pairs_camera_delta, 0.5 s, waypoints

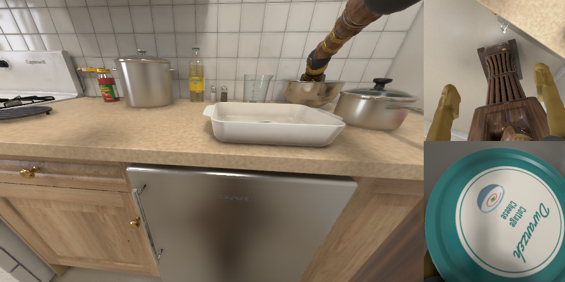R 465 -216 694, 34 43 84, 85 24 -47, 89. L -196 -193 113, -1 90 44, 76 -28 58, 100. Head -40 26. Camera 159, 1 -89 -45

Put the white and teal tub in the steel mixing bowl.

R: position x=+0 y=+0 z=+0 rotation rx=-0.2 ry=+0.4 rz=+0.3 grip=+11 | L: position x=+0 y=+0 z=-1 rotation rx=+0.1 ry=+0.0 rz=+0.0 | head pan=-0.1 tilt=+0.0
